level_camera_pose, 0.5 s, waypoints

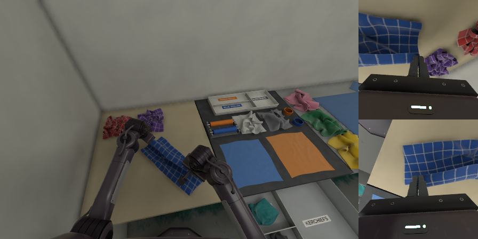R 67 670 262, -2 99 13, -77 -10 63, 2. L -171 670 457, 2 92 38, -79 -22 57, 2. Base. Head 0 49. Camera 1566, 0 75 66, 100 0 0
R517667316498599513423490563002 L457667364502592538421478557002 B500500500 E500500

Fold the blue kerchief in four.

R506653311494596527419480555003 L445653359499582557420465549003
